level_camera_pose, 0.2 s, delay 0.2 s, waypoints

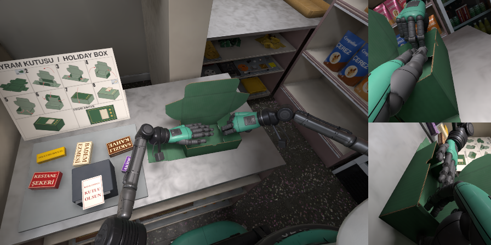R 232 649 423, -21 93 31, -97 -16 -19, 36, tips 15 21 124, 23 74 125, 6 70 124, -10 41 63, -22 39 57. L 73 691 370, 47 88 -2, -82 43 -37, 28, tips 51 -105 74, 27 -144 97, 4 -153 102, -18 -145 98, -40 -123 85. Base. Camera 696, 4 81 58, 100 -5 0
R558662356479593531403484481036t500500500i500500500m500500500r500500500l500500500 L518673342547588498418543463028t500500500i500500500m500500500r500500500l500500500 B500500500

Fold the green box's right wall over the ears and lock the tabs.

R559663357487594533402494481026t500505500i500495500m500496500 L519678341551586496419546462029t501500501m500499499r500501500l500499499
